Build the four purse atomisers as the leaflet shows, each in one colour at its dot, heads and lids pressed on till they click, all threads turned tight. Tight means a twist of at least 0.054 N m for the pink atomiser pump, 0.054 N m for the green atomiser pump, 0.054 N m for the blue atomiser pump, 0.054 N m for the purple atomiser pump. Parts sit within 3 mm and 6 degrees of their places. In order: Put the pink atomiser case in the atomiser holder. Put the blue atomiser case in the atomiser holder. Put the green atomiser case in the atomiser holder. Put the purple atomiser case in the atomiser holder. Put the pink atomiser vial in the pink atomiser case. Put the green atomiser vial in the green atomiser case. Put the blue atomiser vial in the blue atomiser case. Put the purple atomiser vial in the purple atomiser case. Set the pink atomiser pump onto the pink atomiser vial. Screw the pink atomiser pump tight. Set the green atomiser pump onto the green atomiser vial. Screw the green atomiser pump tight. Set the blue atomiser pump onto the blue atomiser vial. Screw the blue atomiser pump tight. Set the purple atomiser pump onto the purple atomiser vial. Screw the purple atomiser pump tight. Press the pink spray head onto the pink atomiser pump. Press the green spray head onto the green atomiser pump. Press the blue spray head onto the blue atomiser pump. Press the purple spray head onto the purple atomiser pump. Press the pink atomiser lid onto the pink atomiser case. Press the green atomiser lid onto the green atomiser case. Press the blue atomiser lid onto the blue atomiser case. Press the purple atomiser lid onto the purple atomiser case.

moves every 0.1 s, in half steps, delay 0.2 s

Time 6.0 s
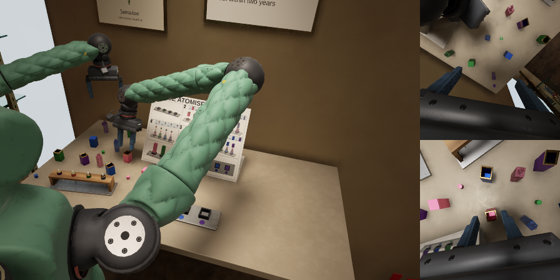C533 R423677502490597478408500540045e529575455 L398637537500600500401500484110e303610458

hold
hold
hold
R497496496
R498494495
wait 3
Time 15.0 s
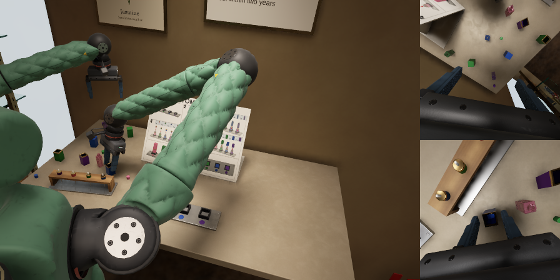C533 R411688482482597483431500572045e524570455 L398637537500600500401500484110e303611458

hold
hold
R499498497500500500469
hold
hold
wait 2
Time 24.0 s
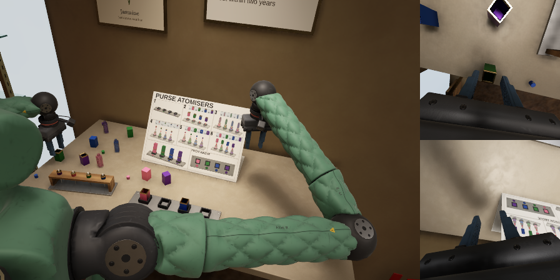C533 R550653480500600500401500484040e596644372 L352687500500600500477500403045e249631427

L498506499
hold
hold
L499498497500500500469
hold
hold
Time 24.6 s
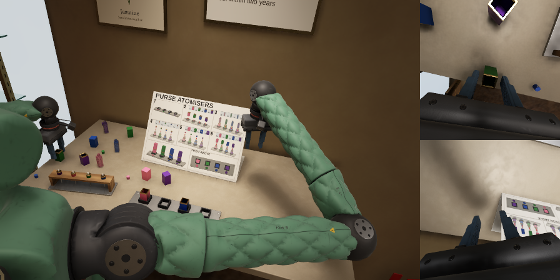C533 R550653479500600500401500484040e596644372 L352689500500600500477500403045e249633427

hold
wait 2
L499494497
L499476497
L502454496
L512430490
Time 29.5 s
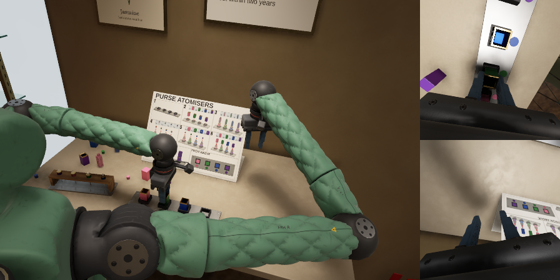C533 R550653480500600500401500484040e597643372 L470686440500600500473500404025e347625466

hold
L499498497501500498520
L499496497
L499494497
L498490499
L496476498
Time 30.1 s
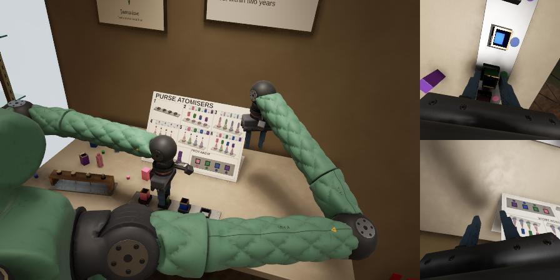C533 R550653479500600500401500484040e597643372 L470686440500600500473500404045e347626466

L496456498
L490432502
L477418511500502500500
L447436530500508500500
L419464547500512500500
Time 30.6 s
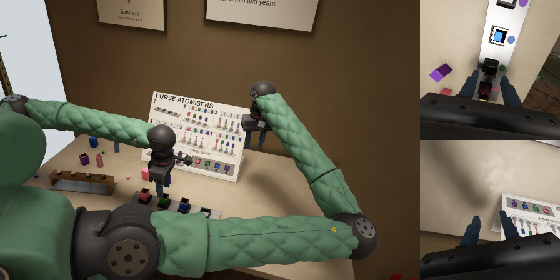C533 R550653479500600500401500484040e597643372 L468673441500600500473501404045e344618465

L406486556500512500500
L405494558499514502500
L407496557499514502500
L408498555500512500500
L406498556500514500500
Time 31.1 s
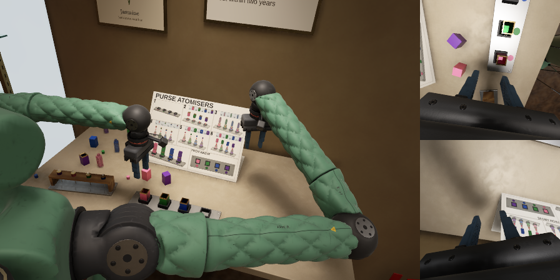C533 R549653480500600500401500484040e597643372 L444668456500600500461500408045e318618463

L406498556500514500500
L406498556502512501500
L403498557502514501500
L407496557500514500500
L407496557500512500500
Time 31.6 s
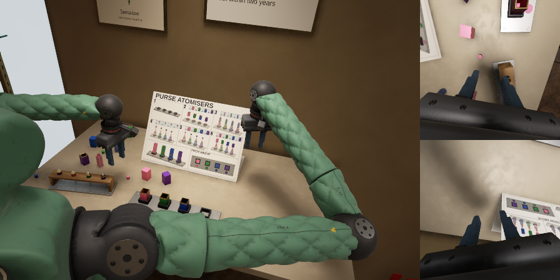C533 R549653479500600500401500484040e597644372 L418669473501600500449500414045e292621455

L406496556501512503500e441500471
L406498556501514503500
L407504557500514500500
L415514550500512500500
L431526540502510501500
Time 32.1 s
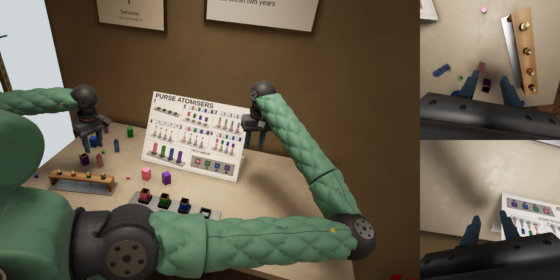C533 R550653479500600500401500484040e596644372 L392669489500600500439500421045e273622446

L451534527500506500500
L470536516500504500500
L488528505
L496516500
L496508498
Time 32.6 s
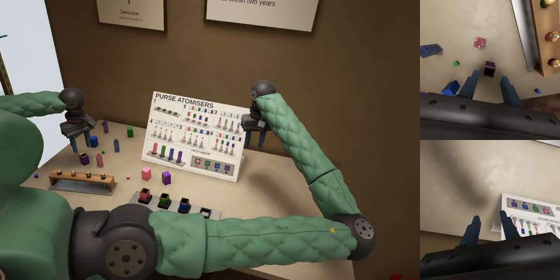C533 R550653480500600500401500484040e597644372 L380678496500600500434500425045e266628441

hold
hold
hold
L499512497
L498526499
L498534499
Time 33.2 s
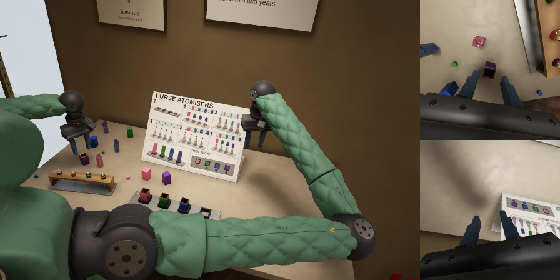C533 R549653480500600500401500484040e596644372 L380680496500600500434500425045e266629441

L498532499
L498524499
L499516497
L499506497
hold
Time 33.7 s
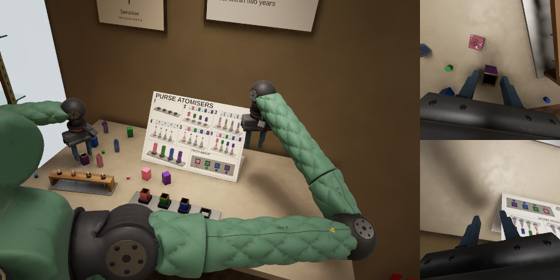C533 R549653480500600500401500484040e596644372 L380688497500600500434500425045e266633441

hold
L499498497500500500469
hold
hold
hold
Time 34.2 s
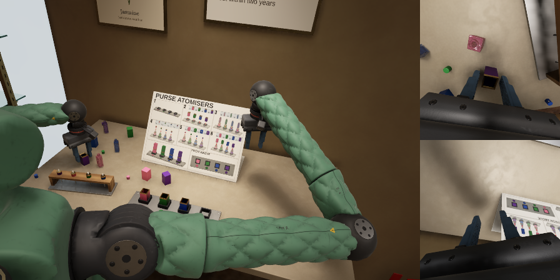C533 R550653479500600500401500484040e596644372 L380689496500600500434500425026e266634441

L498492499
L498476499e508484506
L499454497
L506428492500502500500
L518412486500506500500
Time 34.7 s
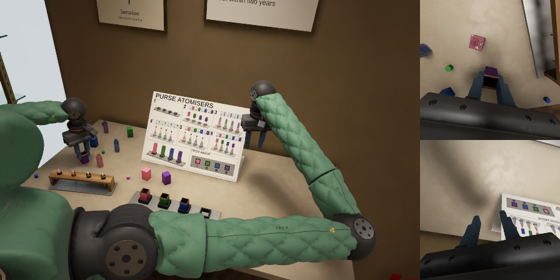C533 R550653480500600500401500484040e596644372 L380684497500600500434500425025e266630441

L545422473500512500500
L570442461500518500500
L586468453500522500500
L589484450500524500500
L590492448500524500500
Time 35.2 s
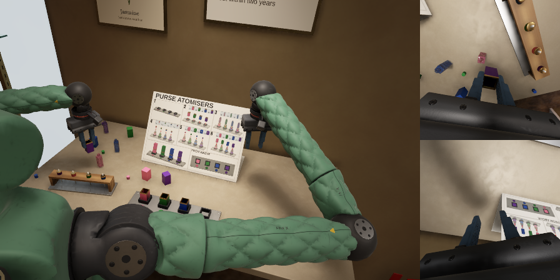C533 R550653480500600500401500484040e597644372 L397667488500600500423500436025e276622447

L593496448501524498500
L593498448501524498500
L591498447500524500500e583494534
L593496448500524500500e589494533
L590496448500522500500
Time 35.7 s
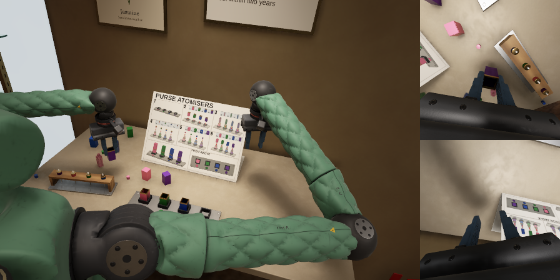C533 R550653480500600500401500484040e596644372 L423667474500600500411500455025e296620457

L590498448498522499500
L593496448499524497500
L590498448501524498500
L591498447501524498500
L591496447500524500500
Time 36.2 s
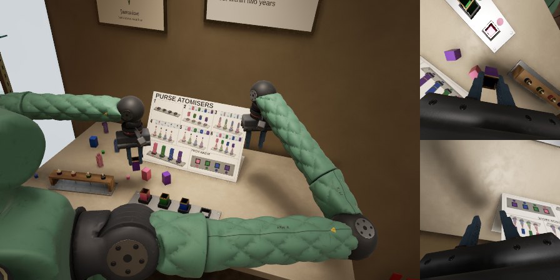C533 R550653480500600500401500484040e597644372 L446667462500600500403500474025e320619463

L593496448500524500500
L593498448501524498500
L591498447501524498500
L588496448500524500500
L590496448500524500500
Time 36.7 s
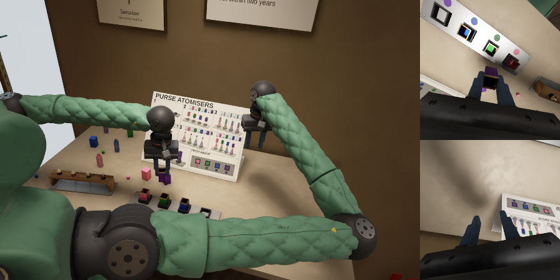C533 R550653480500600500401500484040e597643372 L473667448500600500400500497025e348619465

L590498448501522498500
L591502447501524498500
L583514454501522498500
L571528459501518498500
L553540468501514498500
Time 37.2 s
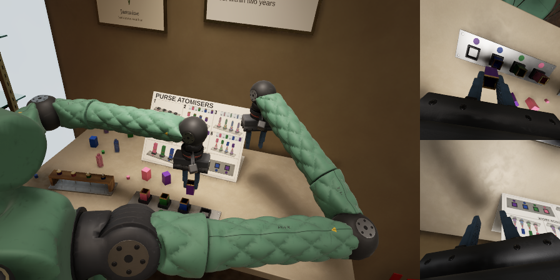C533 R550653479500600500401500484040e597643372 L498669435500600500402500519025e374619462

L533542478501508498500
L513536491500504500500
L503526495
L500514496
L499504497
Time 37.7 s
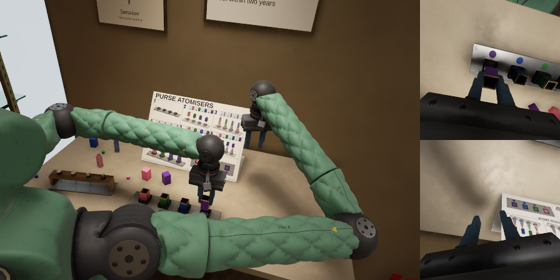C533 R549653480500600500401500484040e597643372 L506679430500600500404500527025e384624460

hold
L496498498
hold
hold
L499496497
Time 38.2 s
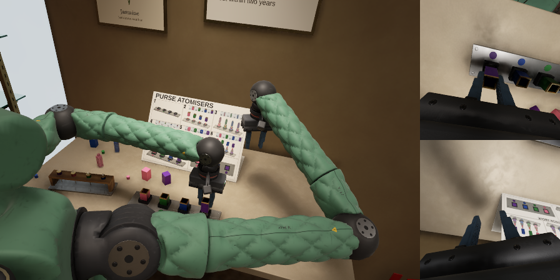C533 R550653479500600500401500484040e597643372 L506680430500600500404500526025e384624460

hold
L499502497
L499512497
L497518496
L497520496
L498518499501500498500
L499516497
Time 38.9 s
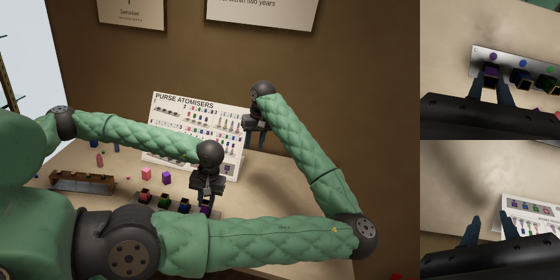C533 R550653479500600500401500484040e597643372 L506684430500600500404500526025e384626460

L499508497
hold
hold
L499498497500500500515
L499496497
hold
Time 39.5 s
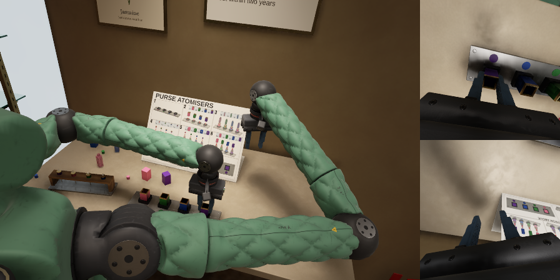C533 R550653479500600500401500484040e597643372 L506687430500600500404500526025e384628460

L496492498
L496476498
L496460498
L489440504500498500500
L474426512500492500500
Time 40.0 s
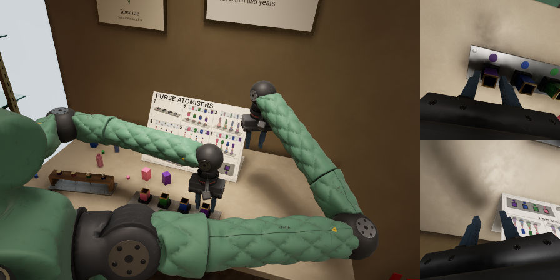C533 R550653480500600500401500484040e597643372 L506684430500600500404500526040e383625460

L446446527500486500500
L421472543500480500500
L408490551500476500500
L408494551500474500500e414512516
L412498548500474500500
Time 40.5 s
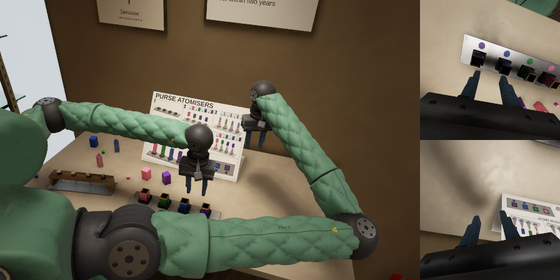C533 R549653480500600500401500484040e597643372 L490671439500600500401500511040e366619464

L412498548500474500500
L409496549499476502500
L406496552499476502500
L409498549500476500500
L408498551500474500500
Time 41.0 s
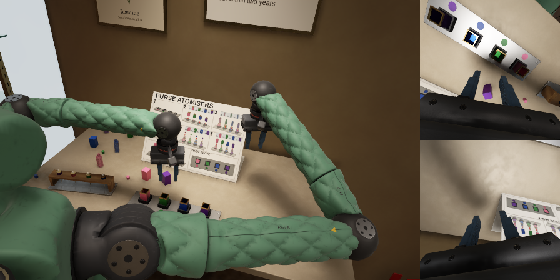C533 R550653479500600500401500484040e597643372 L468671452500600500401500490040e340621465

L408498551500474500500
L411496550500476500500
L408496551499474502500
L409498549499474502500
L408498551502476501500
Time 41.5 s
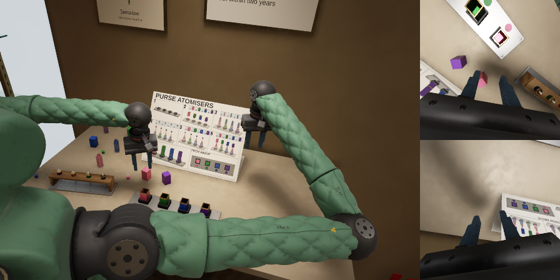C533 R549653480500600500401500484040e597644372 L443671466501600500406501466040e314622462

L408496551502476501500
L408496551500474500500
L411498550500474500500
L414498547500476500500
L421500543500480500500
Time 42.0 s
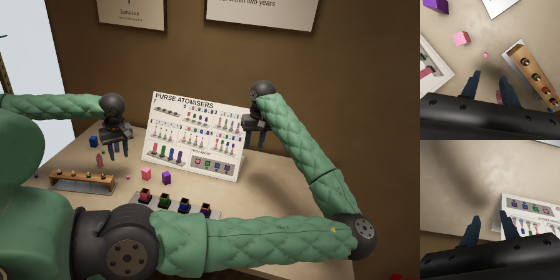C533 R549653479500600500401500484040e597644372 L415671482501600500418501442040e291622455

L431504535502482501500
L444506528502484501500
L461508521500490500500
L476510513500494500500
L488508505
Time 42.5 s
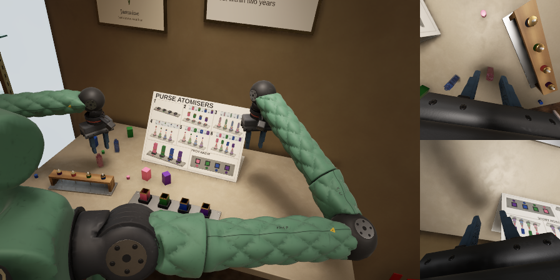C533 R550653479500600500401500484040e597644372 L398673492501600500428501430040e279624449

L496504500
hold
hold
hold
L496510498500498500500
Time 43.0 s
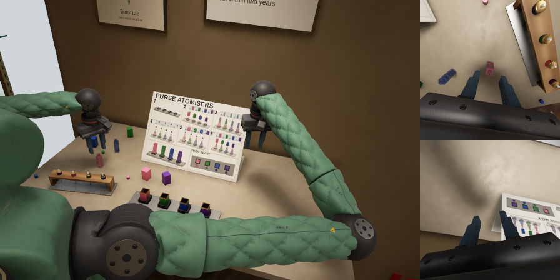C533 R550653480500600500401500484040e596644372 L397675493500600500429501429040e278625449

L496524498500496500500
L498532499500496500500
L498530499
L498524499
L499514497
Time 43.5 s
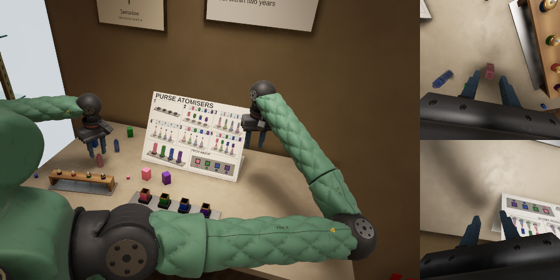C533 R549653480500600500401500484040e596644372 L397682493500600500431500428040e278629449

L499504497
L499500497
hold
hold
L499496497500500500468
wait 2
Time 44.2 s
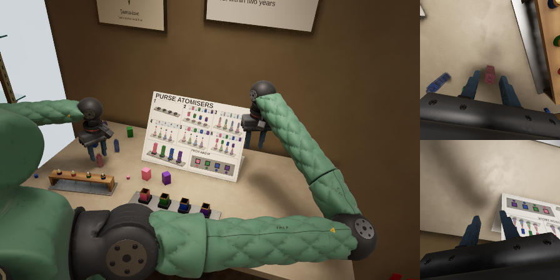C533 R550653480500600500401500484040e596644372 L397684493500600500431500428040e278630449

hold
hold
hold
L496494498
L499478497e507486504
L500458496
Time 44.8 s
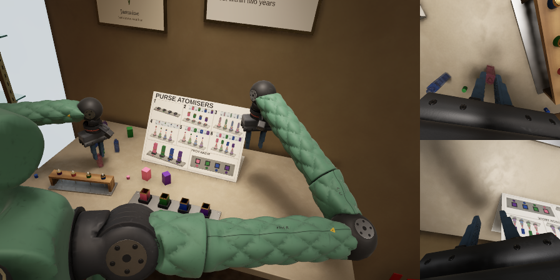C533 R550653480500600500401500484040e596644372 L397684493500600500431500428018e278630449

L510434489500506500500
L521420479500514500500
L539426461500522500500
L552450450500530500500
L558472446500534500500
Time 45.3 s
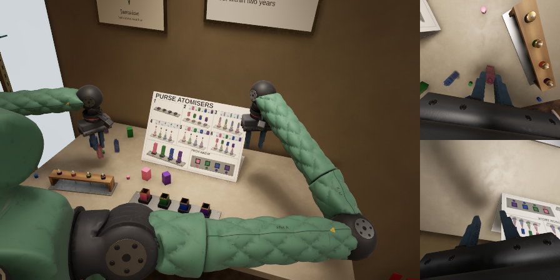C533 R550653479500600500401500484040e597644371 L402667488500600500424500435018e282620450

L561488443500534500500
L562496441500536500500
L560498442500536500500
L562498441500534500500
L560498442498534499500
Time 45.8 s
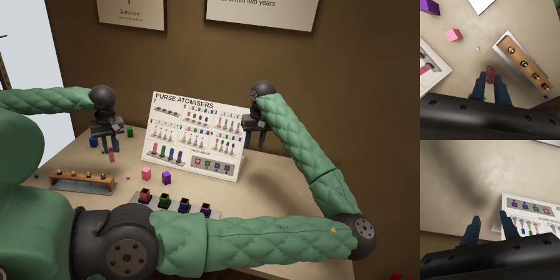C533 R550653480500600500401500484040e596644372 L419664474500600500407500464018e295619456

L561496443498536499500
L561496443500536500500
L560498442500534500500e569500518
L560498442501534498500e568498516
L555498447501532498500
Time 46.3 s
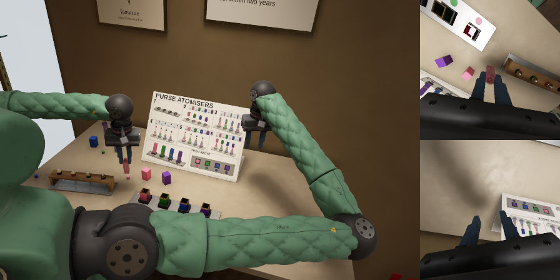C533 R550653480500600500401500484040e596644372 L437664458499600500400499497018e311618461

L550500453500528500500
L542502460500524500500
L534506468500520500500
L523510476498514499500
L512510484499508497500
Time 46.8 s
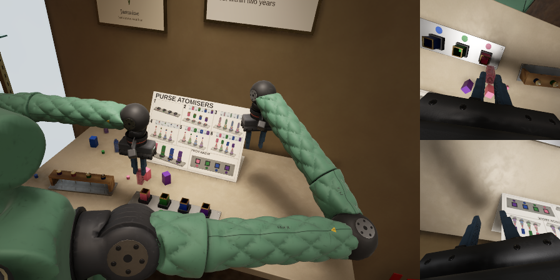C533 R550653480500600500401500484040e596643372 L451666446500600500403500524018e326618464

L504506491501504498500
L500502496
hold
hold
hold
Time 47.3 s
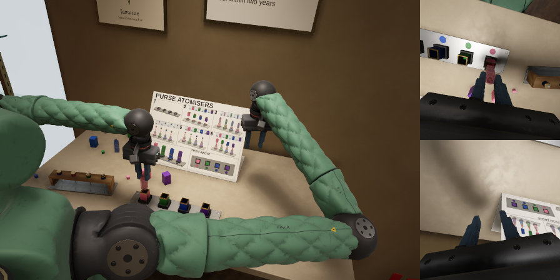C533 R550653479500600500401500484040e597643372 L452668445500600500404500526018e328620464

L496506498
L496516498
L497524496
L499528497
L499530497
L499530497
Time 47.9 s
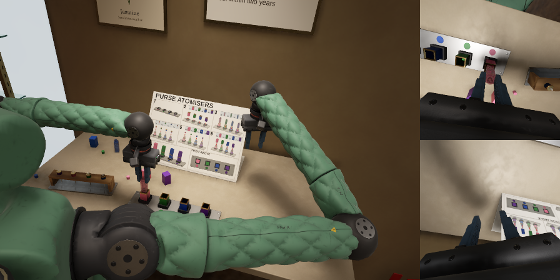C533 R550653479500600500401500484040e597643372 L452672445500600500404500526018e327623465

L499526497
L499522497
L499514497
L497508496
L497504496
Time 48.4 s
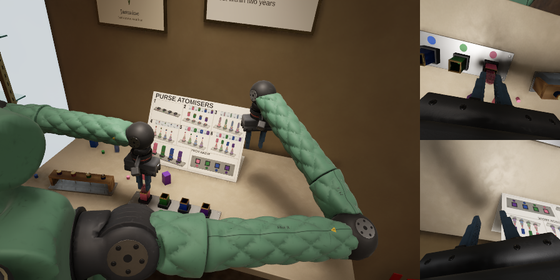C533 R550653480500600500401500484040e597644372 L452680445500600500403500526018e328627465

L498500499
hold
hold
L499498497500500500519
hold
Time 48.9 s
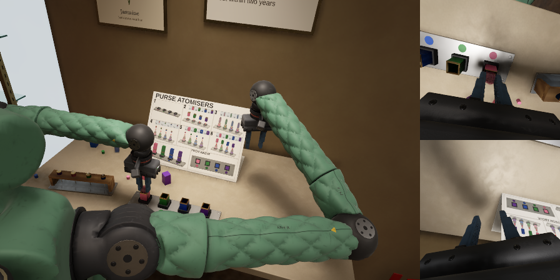C533 R550653479500600500401500484040e597643372 L452681445500600500403500526018e327627465

L499496497
L498492499
L498476499
L496458498
L496432503500498500500
